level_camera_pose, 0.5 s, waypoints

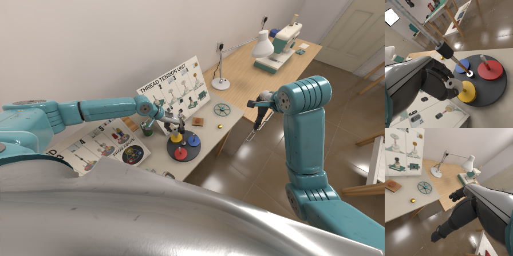R 247 388 307, 0 100 0, 30 0 95, 96, tips 15 -12 123, 21 106 124, 4 106 125. L -91 575 354, 0 100 0, -98 0 -20, 28, tips 15 -24 124, 24 -67 126, 6 -68 125. Base. Head 17 58. Camera 1531, 0 84 54, 100 0 0
R562597327500600500530500595096t500500500i500500500m500500500 L477644339500600500402500480028t500500500i500500500m500500500 B500500500 E500500

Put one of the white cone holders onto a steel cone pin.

L477656339500600500402500480013t501489498i499507498m500504499
